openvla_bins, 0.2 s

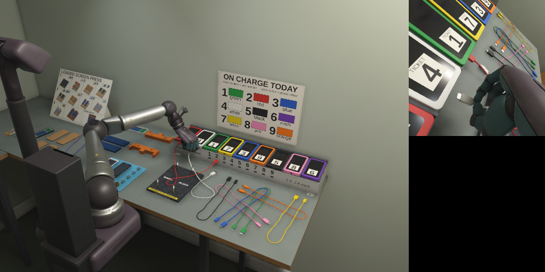R -69 78 1714, -4 88 48, 86 27 -43, 0, tips 15 39 107, 19 52 108, 7 45 63, -10 43 56, -22 42 51. Base. Camera 1802, 0 -87 -49

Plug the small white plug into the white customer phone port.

128 126 128 125 133 145 0 128 128 128 128 128 128 128 128 128 128 128 128 128 128 128 128 128 128
